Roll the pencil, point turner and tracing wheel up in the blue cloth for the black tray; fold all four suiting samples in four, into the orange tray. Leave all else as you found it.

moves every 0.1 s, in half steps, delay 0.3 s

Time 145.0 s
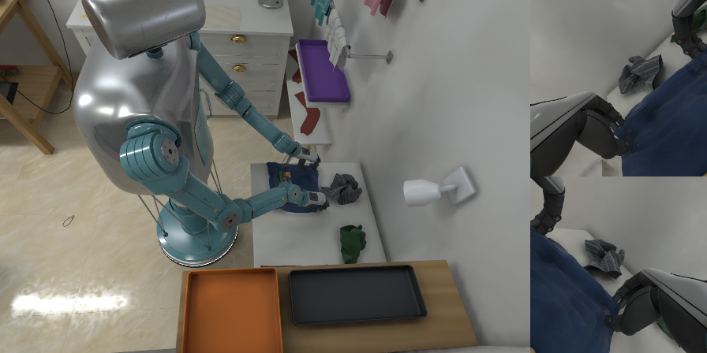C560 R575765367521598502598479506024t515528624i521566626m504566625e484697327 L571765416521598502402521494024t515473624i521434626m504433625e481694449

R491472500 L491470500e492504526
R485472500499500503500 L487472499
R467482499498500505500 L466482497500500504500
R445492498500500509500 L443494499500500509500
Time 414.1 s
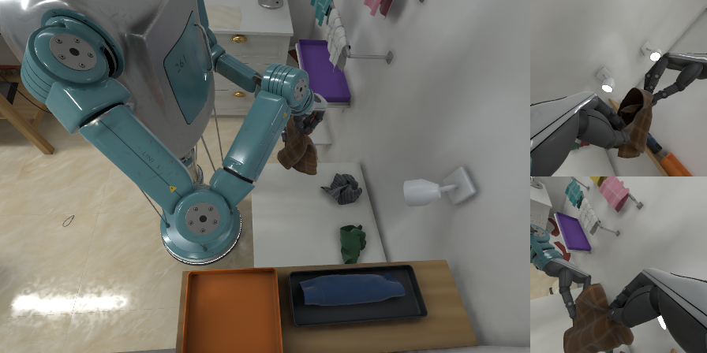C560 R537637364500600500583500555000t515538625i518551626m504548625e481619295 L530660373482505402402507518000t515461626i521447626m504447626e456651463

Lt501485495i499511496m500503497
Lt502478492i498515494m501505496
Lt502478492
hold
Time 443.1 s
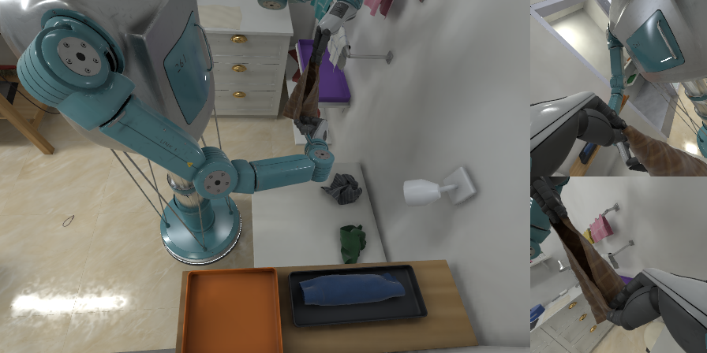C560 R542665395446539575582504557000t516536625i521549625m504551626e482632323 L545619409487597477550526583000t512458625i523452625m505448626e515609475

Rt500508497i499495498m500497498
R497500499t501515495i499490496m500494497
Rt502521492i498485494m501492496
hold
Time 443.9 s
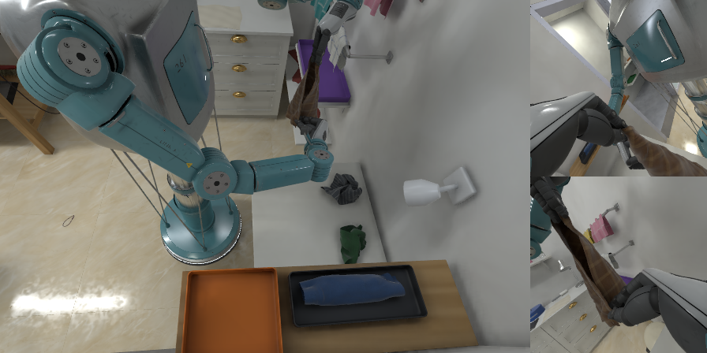C560 R541665395446539575582504557000t514539625i521548625m505547626e482632323 L545619409487597477550526583000t512458625i523452625m505448626e515609475

hold
R499500498
hold
hold
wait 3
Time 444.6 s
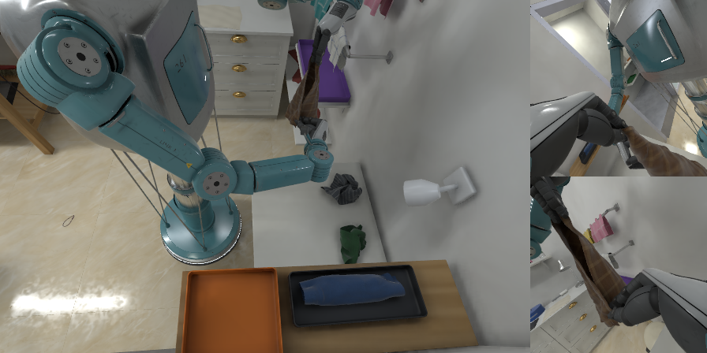C560 R541665395446539575582504557000t514539625i521548625m505547626e482632323 L545619409487597477550526583000t512458625i523452625m505448626e515609475

R504496494496504495500e496500480 L502502505501488502500
R508488488492508491500 L504504509502474504500
R508484483489510490500 L505504511502468504500
R507484486489510490500 L503504512503468501500
R507486486489510490500 L505504511503468501500
R507486486489510490500 L505504511502468504500
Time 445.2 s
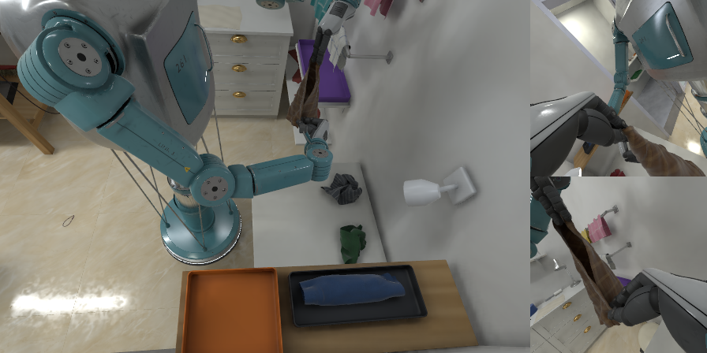C560 R543663392452546575585502553000t514539625i521548625m505547626e480632317 L546620411489597477537526589000t512458625i523452625m505449626e513611479

R507486486489510490500 L505504511502468504500
R507484486489510490500 L505504511502468504500
R507484486489510490500 L503504512501468502500
R507484486489510490500 L503504512501468502500
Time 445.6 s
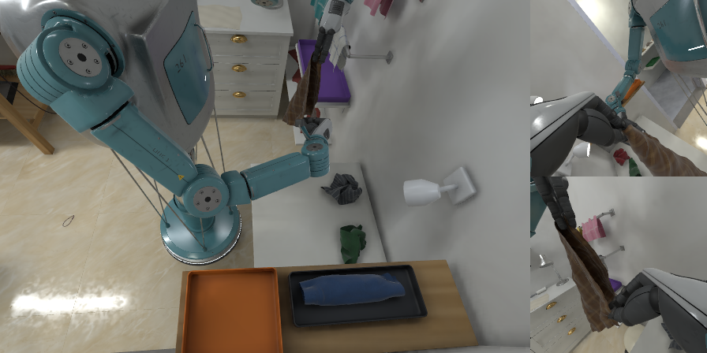C560 R545661389461555574588500547000t514539625i521548625m505547626e477633311 L547620413492597476515525596000t512458625i523452625m505449626e508613486

R509486485489510490500 L504506509502468504500e479498531
R509486485489510490500 L504504509502468504500
R507486486490508491500 L505504511502468504500
R507486486489508490500 L505504511501468502500
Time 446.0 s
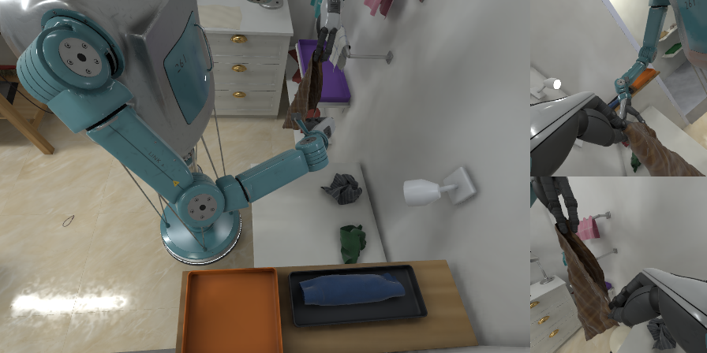C560 R547658386471564571592496540000t514539625i521548625m505547626e476632306 L548621415496597476491524597000t513458625i523452625m505449625e503613492

R507486486487510490500 L505504511503468501500
R507484486487510490500 L505504511503468503500
R509482490488510492500 L506506508502468504500
R510480493487508495500 L506508508500468504500
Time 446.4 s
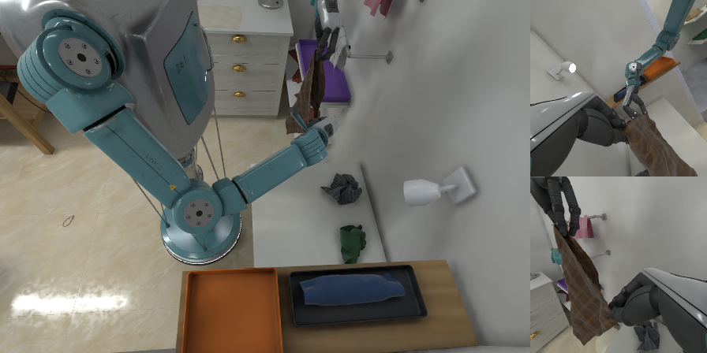C560 R549655383482573566594493533000t514539625i521548625m505547626e475630302 L549622418500597477466521591000t513458625i523452625m505449625e499613497

R511478495483508496500 L508510508500468504500
R511478495483508496500 L508510508502468504500
R509478496484508498500 L508510508501468502500
R509478496484508498500e517482499 L508508508501466502500
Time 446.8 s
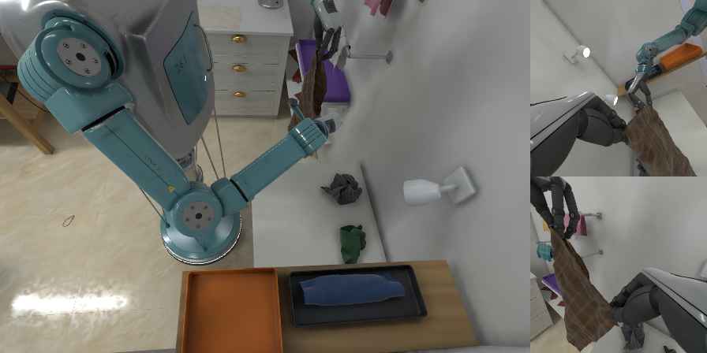C560 R551651381488579560595492529000t514538625i521548625m505547625e477628301 L550624420502597478447520582000t513458625i523452625m505449625e496613500

R509478496483508496500e520480500 L508508508500466504500
R511478495485508496500 L507508506500468504500
R510478498486508498500 L507510506502468504500
R509478496484508498500 L506510508502466504500
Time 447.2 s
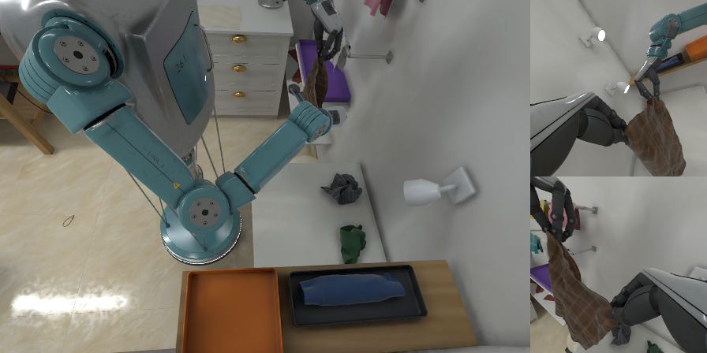C560 R553647380494586551597493524000t515539625i521548625m505547625e480625301 L552626421505598479428518567000t513458625i523452625m505449625e494614501

R511478495483508496500 L506508508500466504500
R511480495483508496500 L508508508500468504500
R510480498483508496500 L507510506502468504500
R509478496483508496500 L507510506502466504500
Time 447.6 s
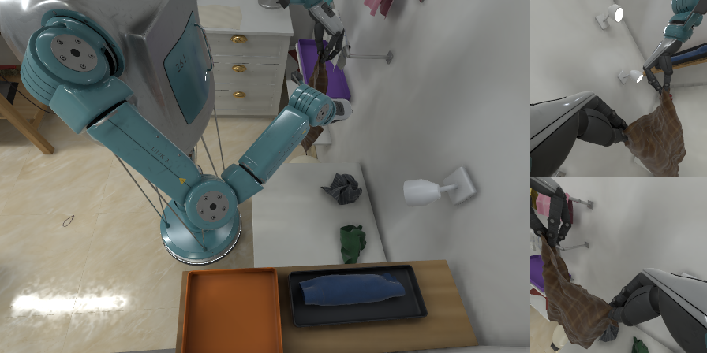C560 R555642378498591541598493519000t515539625i521548625m505546625e484622302 L554628423507598481413515548000t513458625i523452625m505450625e494616499

R511478495485508496500 L508508508502466504500
R511478495486508498500 L508508508502468504500
R510480498484508498500 L507508506502468504500
R510478498483510496500 L509508505501466502500
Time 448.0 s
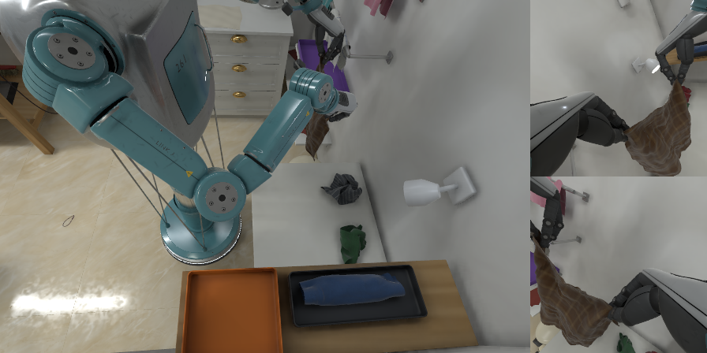C560 R558638377503595530599492514000t515539625i521548625m505546625e488618305 L555630425508598483404512525000t513458625i523452625m505450625e495619496

R509478496483508496500 L508510508502466504500
R509480496486508498500 L507510506500470504500
R507488497490506498500 L503504503501482502500
hold
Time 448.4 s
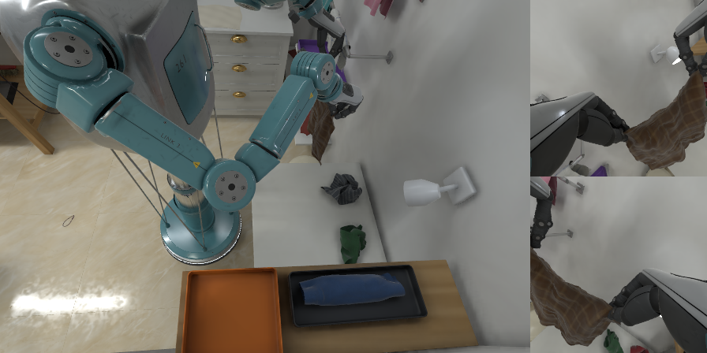C560 R560634376507598519599492508000t515539625i521548625m505546625e493614308 L557632426510599486401510502000t513458625i523452625m505450625e498621490

L500500500500498500500
hold
hold
hold
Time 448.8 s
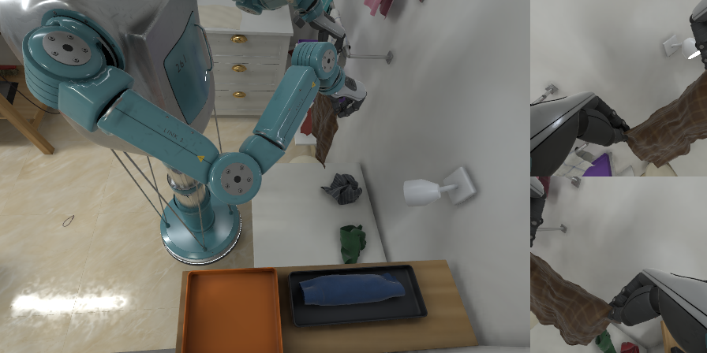C560 R561632375508599514599491506000t515539625i521548625m505546625e494612310 L558632426510599487401509493000t513458625i523452625m505450625e499622488

hold
hold
hold
hold
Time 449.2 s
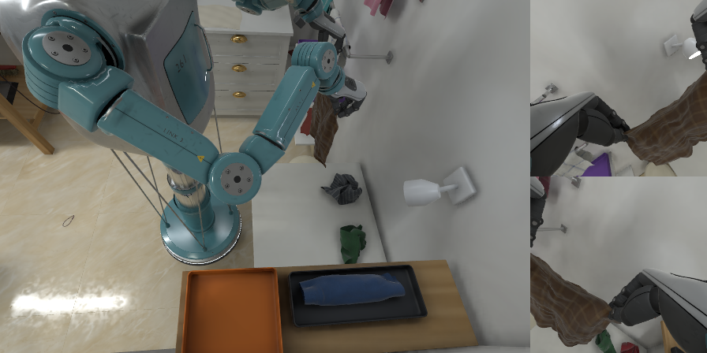C560 R561632375508599514599491506000t515539625i521548625m505546625e494612310 L558632426510599487401509493000t513458625i523452625m505450625e499622488

hold
hold
hold
hold
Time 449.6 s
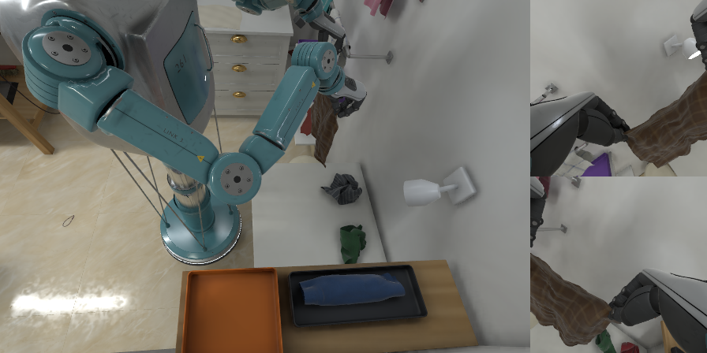C560 R561632375508599514599491506000t515539625i521548625m505546625e494612309 L558632426510599487401509493000t513458625i523452625m505450625e499622488

hold
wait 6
B493505500
B483514500
B475520500
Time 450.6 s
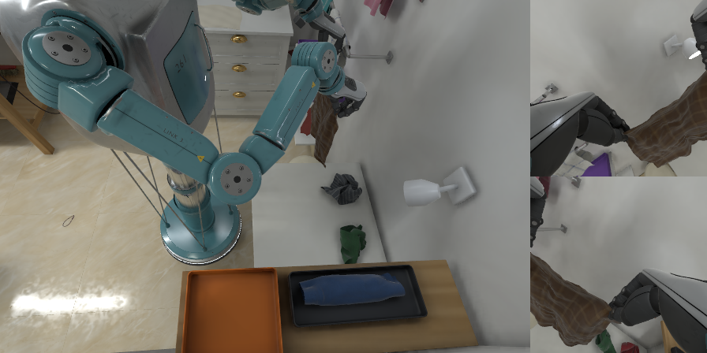C560 R561632375508599514599491506000t515539625i521548625m505546625e494612309 L558632426510599487401509493000t513458625i523452625m505450625e499622488

B475520501
B484513501
hold
hold
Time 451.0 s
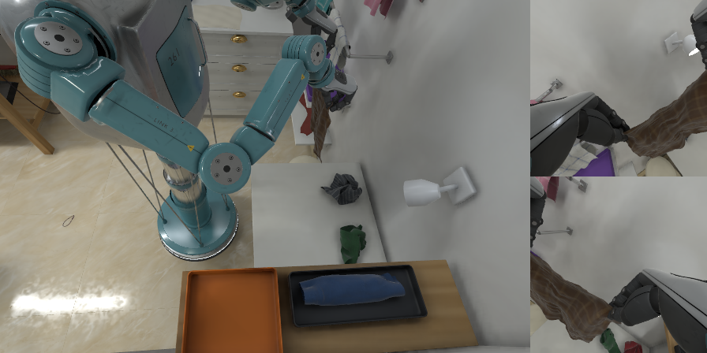C560 R553632385508599514599491506000t515539625i521548625m505546625e487612318 L549632436510599487401509493000t513458625i523452625m505450625e491622497

L508502492
hold
hold
hold
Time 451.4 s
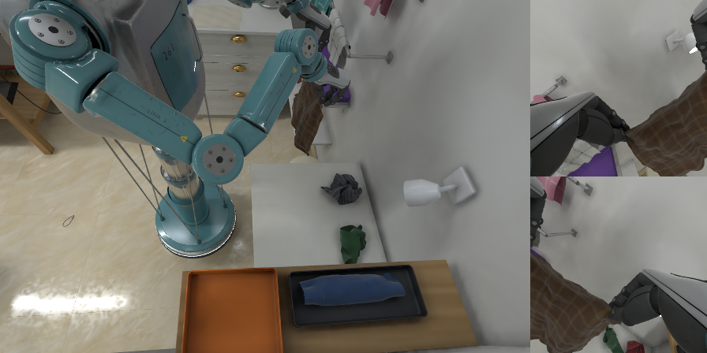C560 R553633384508599515599491506000t515539625i521548625m505546625e486612319 L550632435510599487401509493000t513458625i523452625m505450625e490622498

hold
hold
hold
hold
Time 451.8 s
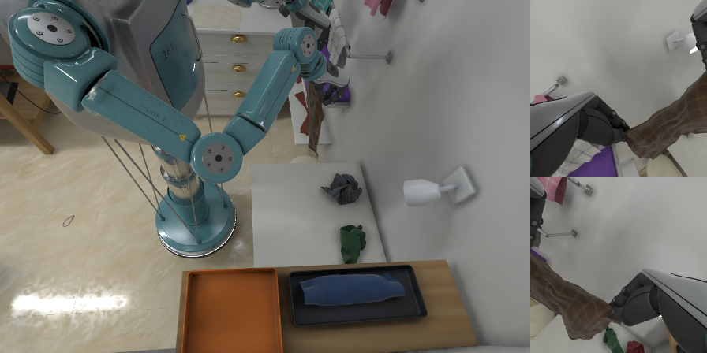C560 R553632385508599515599491506000t515539625i521548625m505546625e486612319 L549632436510599487401509493000t513458625i523452625m505450625e490622498

hold
hold
hold
hold
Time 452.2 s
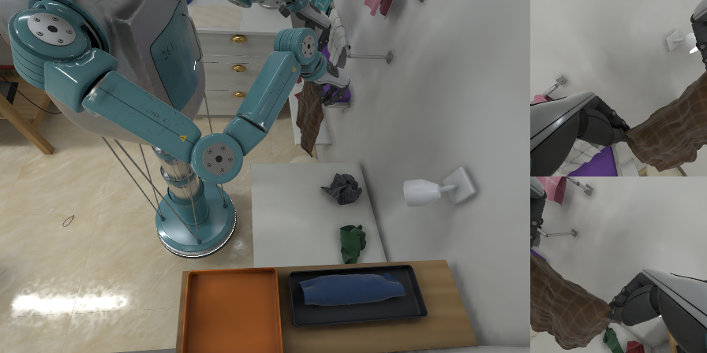C560 R552632385508599514599491506000t515539625i521548625m505546625e486612319 L549632437510599487401509493000t513458625i523452625m505450625e490622498

hold
hold
hold
hold
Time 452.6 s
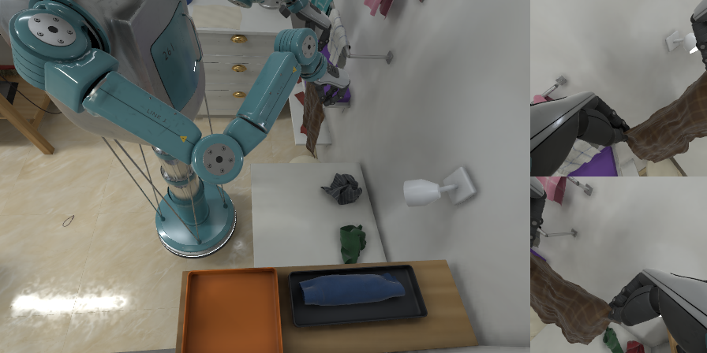C560 R552632385508599514599491506000t515539625i521548625m505546625e486612319 L549632436510599487401509493000t513458625i523452625m505450625e490622498

hold
hold
hold
hold
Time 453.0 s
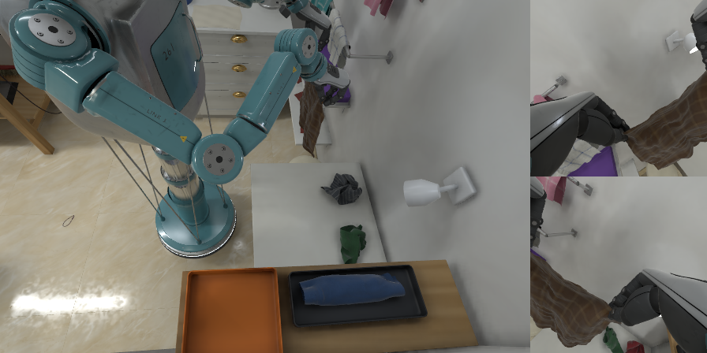C560 R552632385508599515599491506000t515539625i521548625m505546625e486612319 L549632436510599487401509493000t513458625i523452625m505450625e490622498

hold
hold
hold
hold
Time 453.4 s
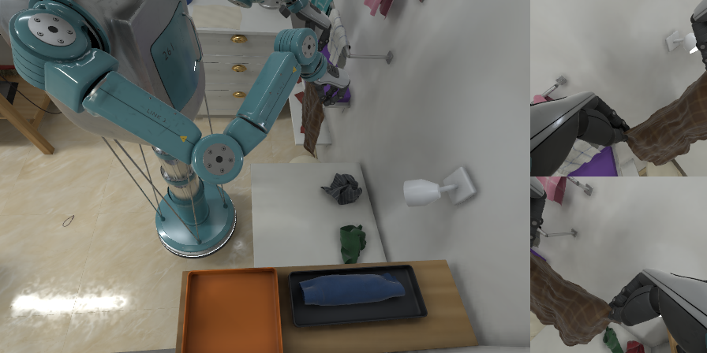C560 R552632385508599515599491506000t515539625i521548625m505546625e486612319 L549632436510599487401509493000t513458625i523452625m505450625e490622498

hold
hold
hold
hold
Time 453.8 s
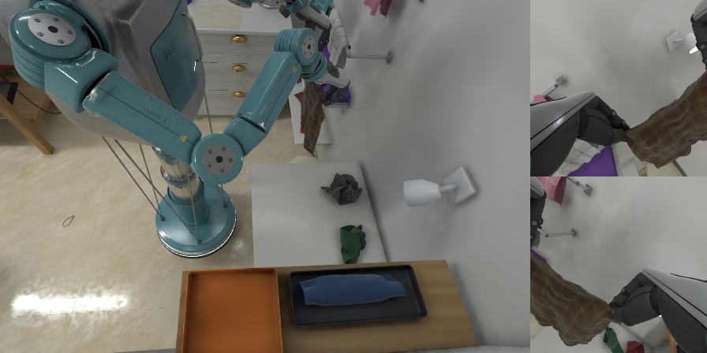C560 R552632385508599515599491506000t515539625i521548625m505546625e486612319 L549632436510599487401509493000t513458625i523452625m505450625e490622498

R500504500 L500504500
R500512500e496522506 L500512500e498520495
R500522500e496538511 L500522500e499534492
R500532500e498548510 L500532500e500542491
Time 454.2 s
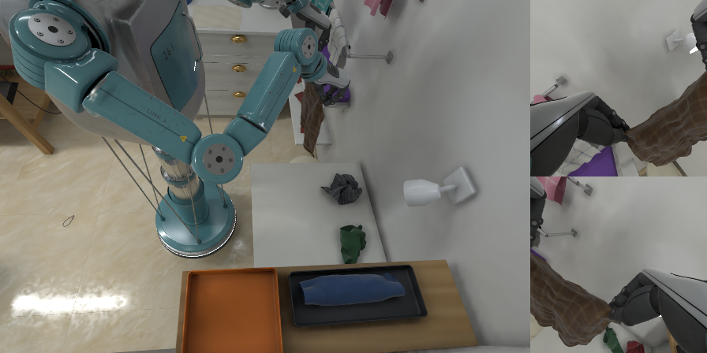C560 R552633385508599514599491506000t515539625i521548625m505546625e486612319 L549633436510599487401509493000t513458625i523452625m505450625e490622498

R500538500e500550509 L501538502e499548494
R500546500e497556508 L500546500e497554493
R500552500e495560509 L500552500e495556493
R500554500e494558507 L500552500e496554495
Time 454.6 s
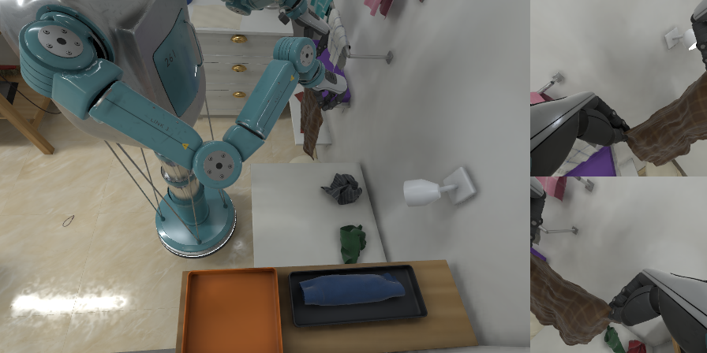C560 R552639385508599514599491506000t515539625i521548625m505546625e485622321 L549639437510599487401509493000t513458625i523452625m505450625e489631497

R500548500e498554505 L500548500e498550496
R501542502e501550506 L500542500e502548495
R501546502e501552506 L500546500e500550496
R500548500e500552504 L500546500e500550496
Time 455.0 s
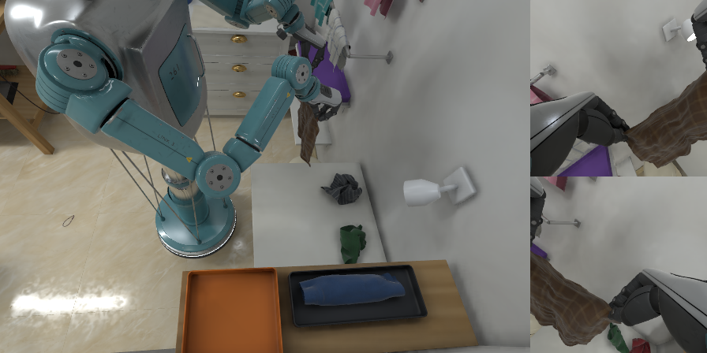C560 R553650385508599514599491506000t515539625i521548625m505546625e484634323 L549650436510599487401509493000t513458625i523452625m505450625e488642496

R499542498e502550504 L502542499e502548495
R500542500e502548504 L502542499e502548495
R500542500e502548504 L500542500e503546497
R500540500e503548503 L498542501e503546497
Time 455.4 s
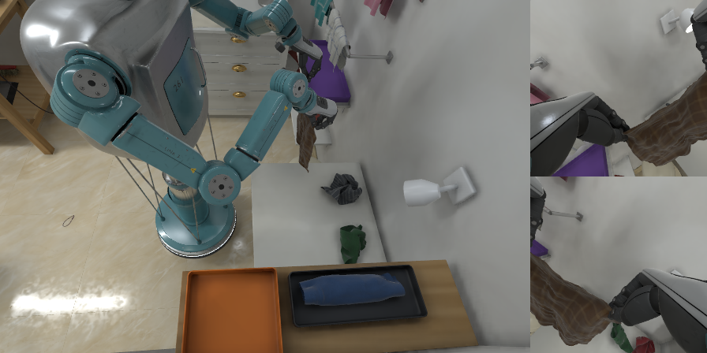C560 R553659385508599515599491506000t515539625i521548625m505546625e484645323 L549659436510599487401509493000t513458625i523452625m505450625e488653495

R500542500e502550504 L500542500e503548497
R500544500e502550505 L500542500e504548494
R500544500e502550504 L500544500e503548497
R500542500e504550505 L500542500e503548497
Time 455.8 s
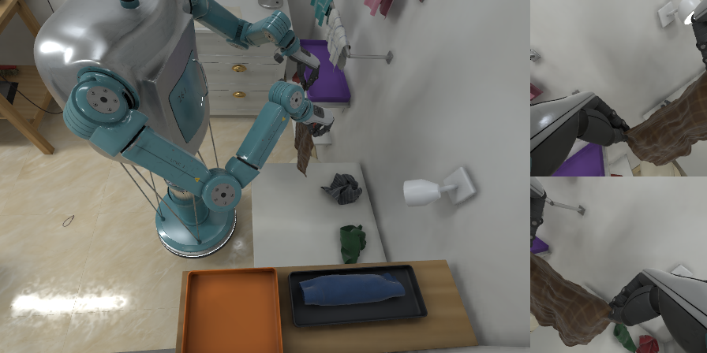C560 R553668385508599515599491506000t515539625i521548625m505546625e484655324 L549668436510599487401509493000t513458625i523452625m505450625e489663494

R500542500e504550505 L500544500e505548496
R500544500e504552505 L500544500e505550496
R500548500e502554505 L500548500501500502500e502552495
R500542500e504550505 L500542500e504548494
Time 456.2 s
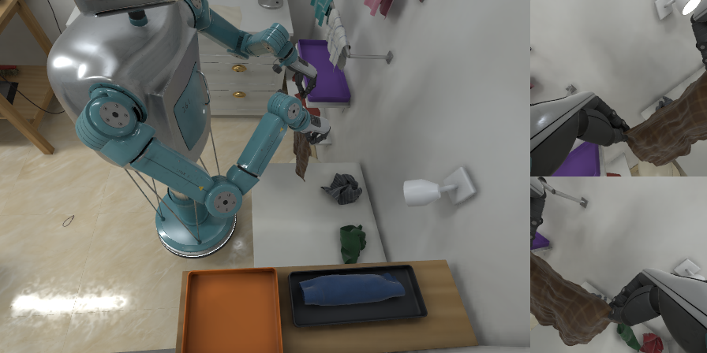C560 R553677385508599515599491506000t515539625i521548625m505546625e485666325 L549677436510599487401509493000t513458625i523452625m505450625e489673494

R500538500e506546504 L500540500e505546496
R500540500e504548505 L500540500e503548497
R500544500e504550505 L500542500e503548497
R500542500e505550507 L500540500e505548496
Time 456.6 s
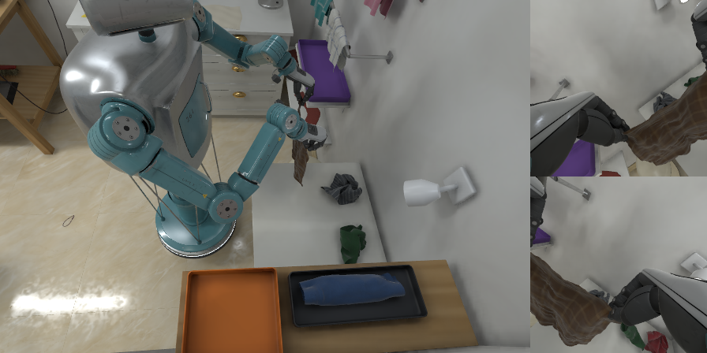C560 R553686385508599515599491506000t515539625i521548625m505546625e486677326 L549686436509599487401508493000t513458625i523452625m505450625e490683493

R500540500e505552507 L500540500e505550496
R500540500e505552507 L500542500e504552494
R500538500e506552508 L500538500e506550493
R500530500e508548509 L500530500e511548491
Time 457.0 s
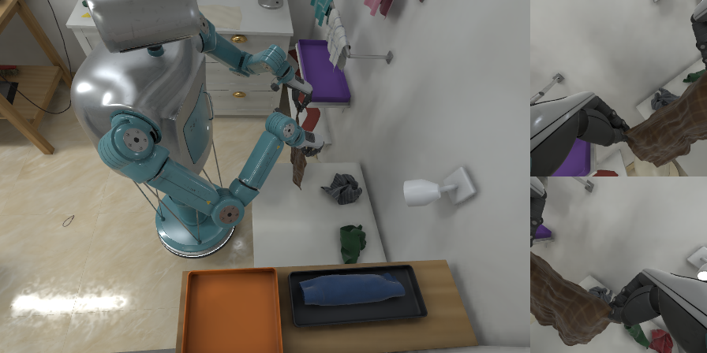C560 R553695385508599515599491506000t515539625i521548625m505546625e486688327 L549695436509599487401508493000t513458625i523452625m505450625e491694492

R500520500e507538510 L500520500e509538492
R500510500e502522510 L500512500e503524492
Re499508507 L500502500499500498500
R498502501
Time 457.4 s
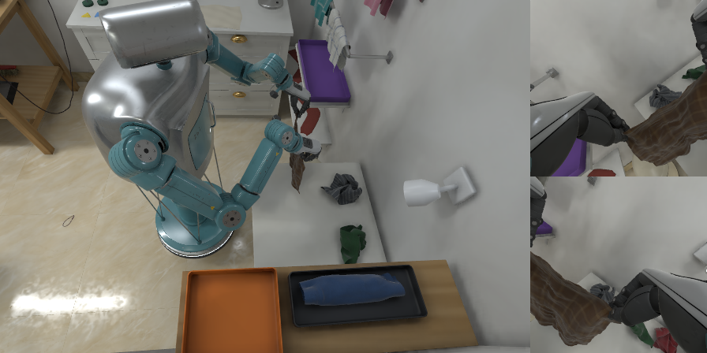C560 R553702385508599515599491506000t515539625i521548625m505546625e488698328 L549702436509599487401508493000t513458625i523452625m505450625e493703490

hold
hold
hold
hold
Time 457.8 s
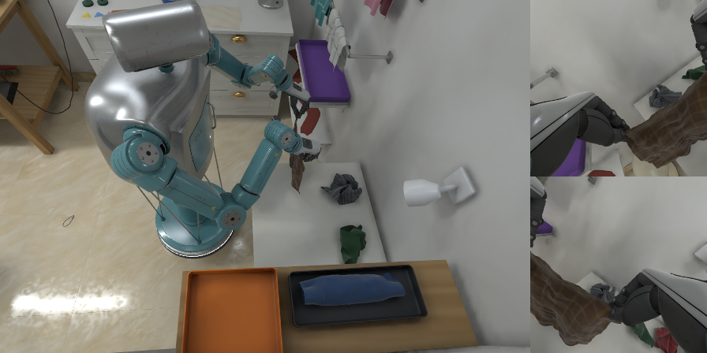C560 R552702385508599515599491506000t515539625i521548625m505546625e488699329 L549702436510599487401509493000t513458625i523452625m505450625e492704489

R502502499 L502502499
R511502491e506490484 L510504493
R521504484e513480470 L521504488
R528506479e515474465 L528504483
R528506479e511474467 L528504483
R528504479e509480476 L527506486
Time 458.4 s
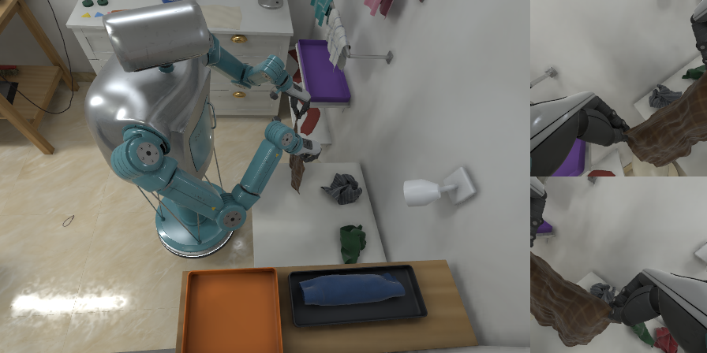C560 R554702384508599514599491506000t515539625i521548625m505546625e489697326 L550702436510599487401509493000t513458625i523452625m505450625e494704488

R526504480 L527506486
R528504479 L528506483
R528504479 L528504483
R528506479 L527504486
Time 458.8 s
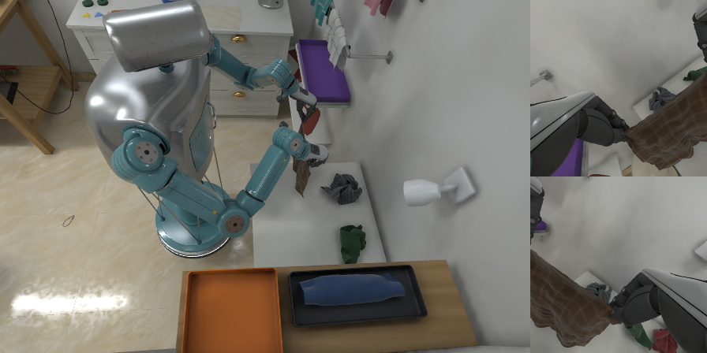C560 R560703380508599514599491506000t515539625i521548625m505546625e491693321 L556703433510599487401509493000t513458625i523452625m505450625e497704485

R527504482 L527504486500500500500
R517502488 L517504490
L505502498
hold
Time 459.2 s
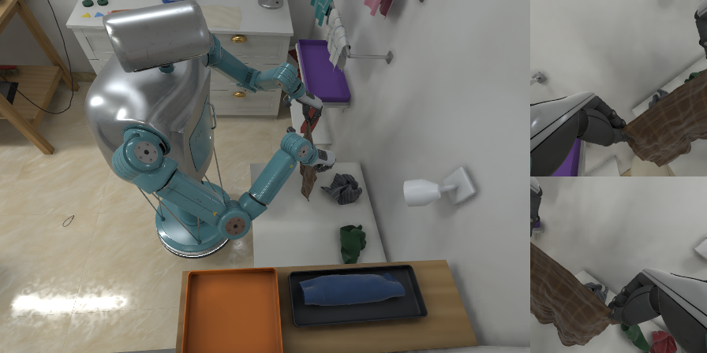C560 R566704376508599515599491506000t515539625i521548625m505546625e492691320 L562704429510599487401509493000t513458625i523452625m505450625e500703481

hold
hold
hold
hold
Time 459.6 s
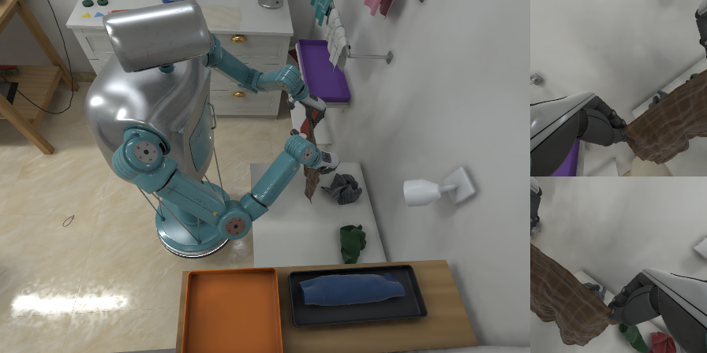C560 R567704375508599515599491506000t515539625i521548625m505546625e492691320 L563705428510599487401509493000t513458625i523452625m505450625e500703481

hold
hold
hold
hold
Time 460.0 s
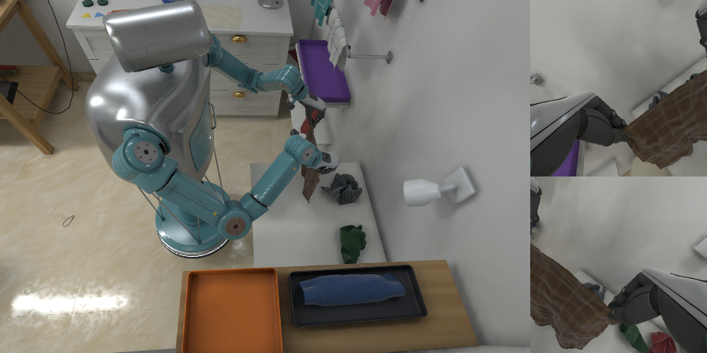C560 R567705375508599514599491506000t515539625i521548625m505546625e492691320 L563705428510599487401509493000t513458625i523452625m505450625e500703481

hold
hold
hold
hold
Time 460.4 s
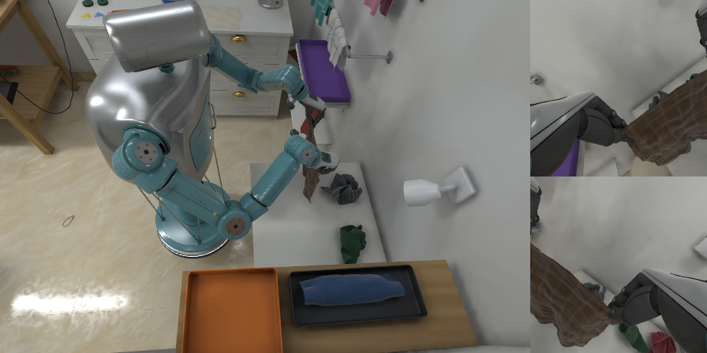C560 R567705375508599514599491506000t515539625i521548625m505546625e492691320 L563705428510599487401509493000t513458625i523452625m505450625e500703481

hold
hold
hold
hold
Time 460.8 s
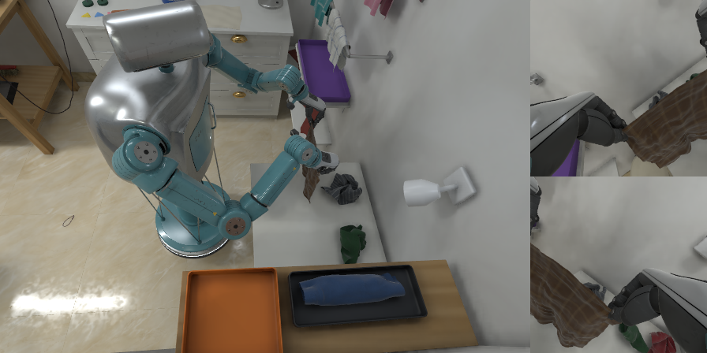C560 R567705375508599514599491506000t515539625i521548625m505546625e492691320 L563705428510599487401509493000t513458625i523452625m505450625e500703481

hold
hold
hold
R500502500 L501502502
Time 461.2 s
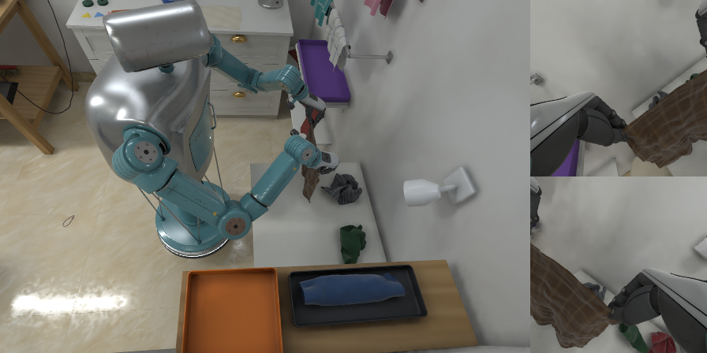C560 R567705375508599514599491506000t515539625i521548625m505546625e492691320 L563705428510599487401509493000t513458625i523452625m505450625e500703481

R502508504 L501508506
R502514510 L502514510
R504518514 L504518514
R501518513 L501520513
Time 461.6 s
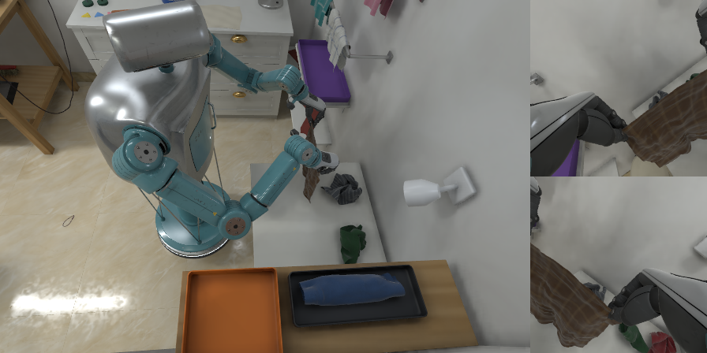C560 R567705375508599515599491506000t515539625i521548625m505546625e492692320 L564705429510599487401509493000t513458625i523452625m505450625e500703481

R492522506500500496500 L491522508500500496500
R480526500500500491500 L479526503500500491500
R473530499501500488500 L473528499501500488500
R473530499501500488500 L473530499501500488500
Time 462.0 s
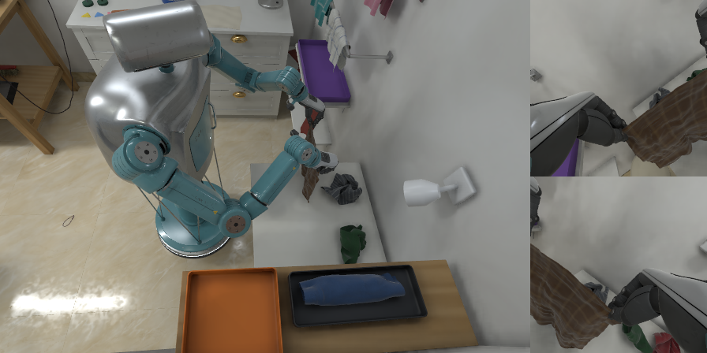C560 R567709377509599515599490506000t515539625i521548625m505546625e491694321 L563709431511599487401510493000t513458625i523452625m505450625e496704484

R471526498500500489500 L471526498500500489500
R468522497500500491500 L468522497500500491500
R466520497501500493500 L466520497501500493500
R466520497501500493500 L465520500501500493500
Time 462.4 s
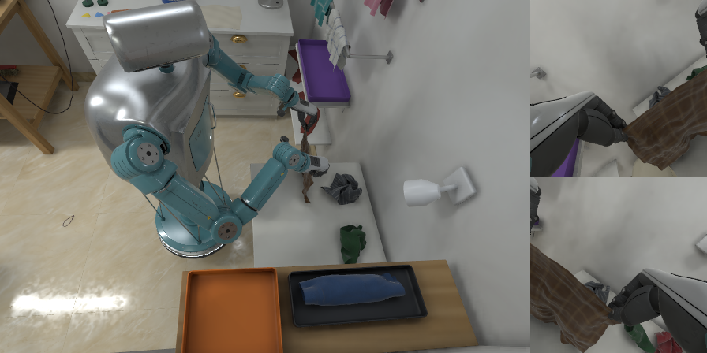C560 R562715377517597515598482506000t515539625i521548625m505546625e483700318 L558715431519597488402518494000t513458625i523452625m505450625e487708488

R464520498500500491500 L465520500499500492500
R463520496499500492500 L464520498499500492500
R463520496500500496500 L463520496
R463518496500500496500 L462518497500500496500e468504512
